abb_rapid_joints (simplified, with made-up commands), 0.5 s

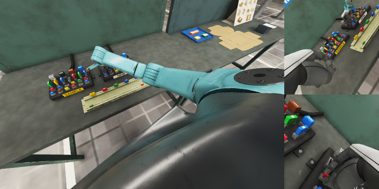R joints 59 8 -45 61 10 -70 45, 671 -134 56, 7 -4 -100, 99 -15 7, 1, tips 15 38 124, 23 54 125, 6 53 125. L joints 78 93 -61 139 85 -63 25, 365 303 237, 0 0 -100, -91 42 0, 0, tips 33 -78 95, 29 -110 121, 6 -40 64. Torso joints 345. Base. Camera 111 -42 527, 43 -33 -84, -61 -80 0
T_ROB_R: MoveAbsJ [59.3,8.2,-45.3,60.8,10.5,-69.6,44.9], v10, fine, tool0;
T_ROB_R: g_MoveTo 0.6;
T_ROB_R: Set_thumb [15.2,38.1,123.8];
T_ROB_R: Set_index [23.1,54.2,125.0];
T_ROB_R: Set_middle [5.6,53.1,124.7];
T_ROB_L: MoveAbsJ [78.0,93.0,-60.9,139.3,84.6,-62.8,25.0], v10, fine, tool0;
T_ROB_L: g_MoveTo 0.0;
T_ROB_L: Set_thumb [32.6,-78.2,94.7];
T_ROB_L: Set_index [28.7,-109.6,121.3];
T_ROB_L: Set_middle [5.6,-39.9,63.7];
Set_torso [344.9];
Set_base [0.0,0.0,0.0];

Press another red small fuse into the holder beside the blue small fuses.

T_ROB_R: MoveAbsJ [58.5,8.8,-45.0,69.4,10.0,-77.6,46.3], v80, fine, tool0;
T_ROB_R: g_MoveTo 13.3;
T_ROB_R: Set_thumb [15.4,32.0,123.9];
T_ROB_R: Set_index [23.3,60.8,124.7];
T_ROB_R: Set_middle [5.7,61.0,124.8];
T_ROB_L: MoveAbsJ [78.0,93.0,-60.9,139.3,84.7,-62.7,24.9], v10, fine, tool0;
T_ROB_L: Set_thumb [32.5,-78.4,94.7];
T_ROB_L: Set_index [28.6,-108.7,121.3];
T_ROB_L: Set_middle [5.5,-40.3,64.0];
Set_base [-0.1,-0.1,0.0];
